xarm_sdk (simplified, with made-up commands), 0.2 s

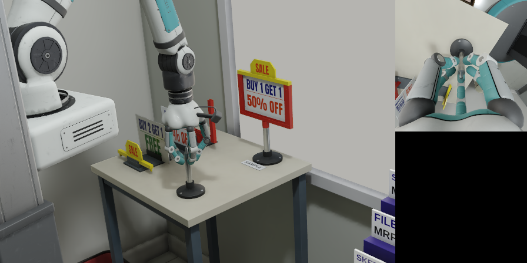R 458 -4 100, 1 0 -100, -69 72 -1, 23, tips 0 -19 146, 19 -7 146, 12 16 146, -12 16 146, -19 -7 146. Base. Camera -573 -978 707, 69 63 -36, 64 -76 -9
arm.set_servo_cartesian([458.0, -4.2, 100.2, -179.7, 0.3, -136.3])
arm.set_gripper_position(125)
arm.move_thumb(0.0, -18.9, 146.1)
arm.move_index(18.7, -6.6, 146.2)
arm.move_middle(11.7, 15.7, 146.4)
arm.move_ring(-12.1, 16.5, 146.1)
arm.move_little(-18.9, -6.5, 146.4)
base.move(0.0, 0.0, 0.0)

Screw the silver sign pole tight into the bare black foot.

arm.set_servo_cartesian([458.3, -4.2, 100.5, -179.8, 0.2, -110.3])
arm.set_gripper_position(84)
arm.move_thumb(0.0, -14.9, 146.1)
arm.move_index(14.7, -4.6, 146.2)
arm.move_middle(8.7, 11.7, 146.4)
arm.move_ring(-10.1, 13.5, 146.1)
arm.move_little(-14.9, -4.5, 146.4)
